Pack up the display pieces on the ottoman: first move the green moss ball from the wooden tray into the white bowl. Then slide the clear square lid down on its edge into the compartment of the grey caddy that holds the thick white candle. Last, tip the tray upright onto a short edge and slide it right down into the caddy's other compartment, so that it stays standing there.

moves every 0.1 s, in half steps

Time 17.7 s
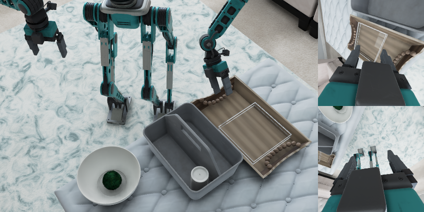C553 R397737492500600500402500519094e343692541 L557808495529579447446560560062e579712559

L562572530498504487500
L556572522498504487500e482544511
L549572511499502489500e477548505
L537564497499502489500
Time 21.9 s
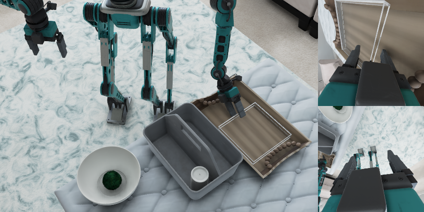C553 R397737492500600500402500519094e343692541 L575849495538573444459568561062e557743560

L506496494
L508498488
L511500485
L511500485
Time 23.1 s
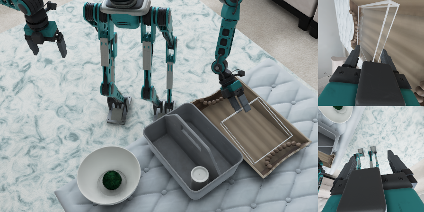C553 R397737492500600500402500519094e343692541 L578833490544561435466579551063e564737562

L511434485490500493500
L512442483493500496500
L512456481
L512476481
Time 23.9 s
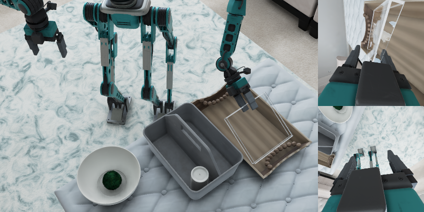C553 R397737492500600500402500519094e343692541 L583823484546558432468582548063e569730561

L507506490
hold
hold
hold
L501500498500500500460
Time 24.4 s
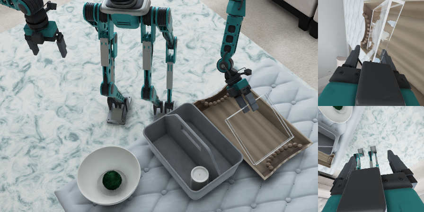C553 R397737492500600500402500519094e343692541 L583823483546558432468582548062e569731561

L501500498500500500460
L501500498498500499460
L503500497498500499460
L503500497500500500460
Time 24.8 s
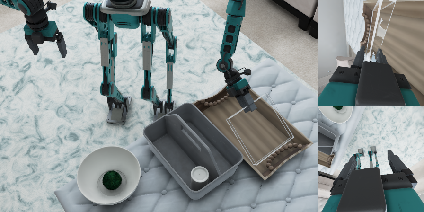C553 R397737492500600500402500519094e343692541 L583823483546558432467582548032e569731561

L503500497500500500463
hold
hold
hold
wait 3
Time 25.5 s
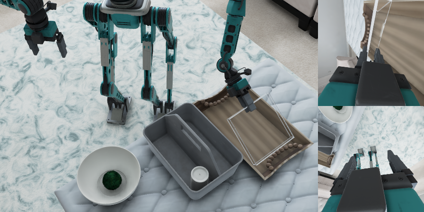C553 R397737492500600500402500519094e343692541 L583823483546558432468582548023e569731561

L497490503503500503500
L493476510508498507500
L488458517514498509500
L483444522515498511500
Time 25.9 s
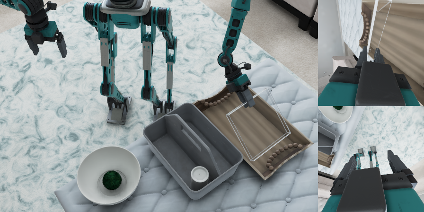C553 R397737492500600500402500519094e343692541 L581817486543566439462575554024e574724560

L478434524519496514500
L475428526522492517500
L474424523525490521500
L472422521525488521500
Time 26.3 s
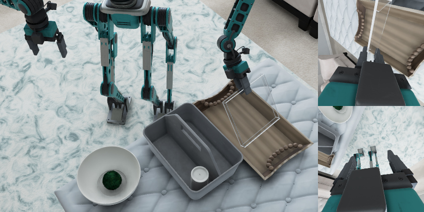C553 R397737492500600500402500519094e343692541 L576801491536582455448557563023e582703557

L470422516523486520500
L467424512519482519500
L461428502515478519500
L457434490512474516500
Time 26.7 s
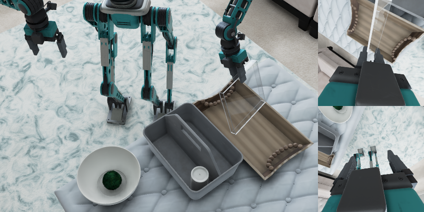C553 R397737492500600500402500519094e343692541 L568785493528592473431539561023e583686554

L453440483510470516500
L451442482508468515500
L452444480506470514500
L452446478504470514500
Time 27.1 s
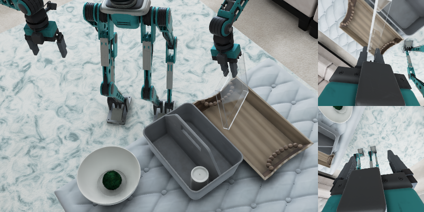C553 R397737492500600500402500519094e343692541 L557772489522597486415526545023e583689553

L450446478505468512500
L450446478506468513500
L449448477506470514500e484548472
L450454473505468512500
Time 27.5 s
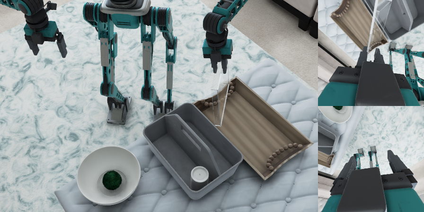C553 R397737492500600500402500519094e343692541 L546761485514599496404515524023e580700549

L448464466501468509500
L447476462499466508500
L446482458499466508500
L445486455499466508500e455534444
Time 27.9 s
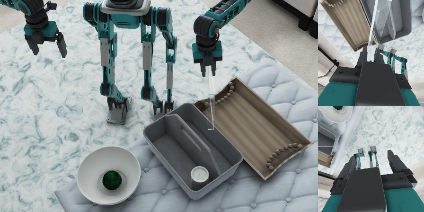C553 R397737492500600500402500519094e343692541 L534756476508600500400508498023e571713537

L444488453498466506500e459514445
L444488451498466506500e463498446
L444488451498466506500e460496447
L444488453498466506500e457498451
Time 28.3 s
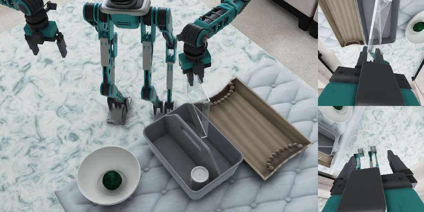C553 R397737492500600500402500519094e343692541 L521753465504600501404504471023e562714525

L442490452498466506500e451500451
L444492451497468503500e446504453
L451496455497474501500e446504458
L458498461500480500500
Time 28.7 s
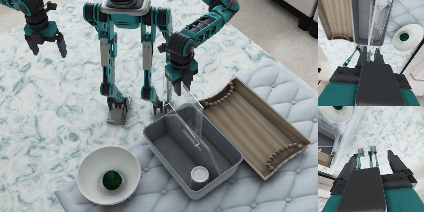C553 R397737492500600500402500519094e343692541 L510752455502600501413502450023e550715515

L467498471500484500500
L477498480500488500500
L489498490
hold
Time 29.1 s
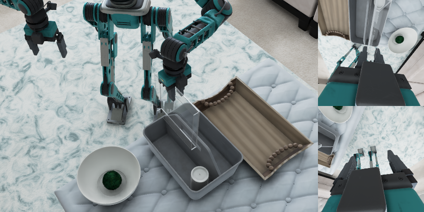C553 R397737492500600500402500519094e343692541 L505752451502600502417502444023e543715510

hold
hold
L499518502
L499540502
L499560502501500498500
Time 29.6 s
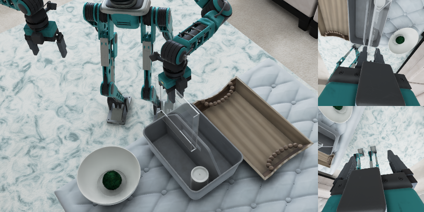C553 R397737492500600500402500519094e343692541 L505757451502600501417502444023e543717511

L500572500499500497500
L500588500
L499598502
L499602502
